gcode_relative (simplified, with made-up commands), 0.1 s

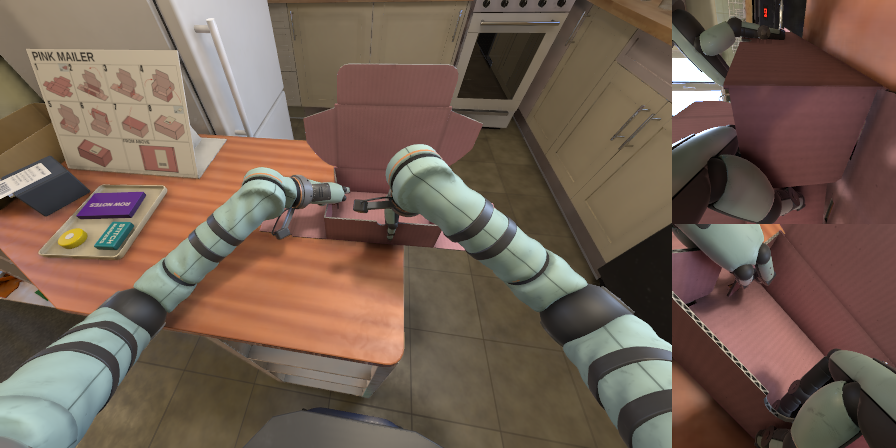R 531 -40 835, -21 0 -98, 98 2 -21, 0, tips 13 22 103, 16 30 101, 4 32 101. L 613 85 836, 69 -6 -72, -12 97 -19, 0, tips 12 -34 104, 18 -43 106, 4 -44 106. Base. Head 9 38. Camera 200 11 1263, 61 12 -78, 14 -99 -4

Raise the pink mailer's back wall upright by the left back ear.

T2 G91 G1 X0.0 Y0.0 Z0.0 A0.0 B0.0 C0.0 S0.1
